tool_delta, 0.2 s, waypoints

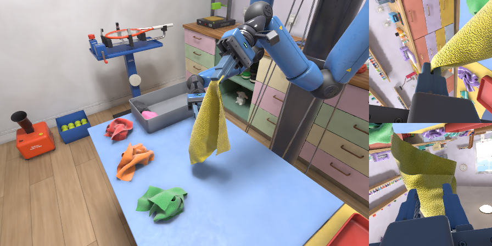R 56 450 602, 10 14 -98, 99 1 10, 35. L 80 232 484, -56 50 -66, 64 77 4, 2. Base. Camera 607, -2 62 79, 100 3 0

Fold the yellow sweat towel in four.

R500501500500500500500 L502495504494495527498 B501500500
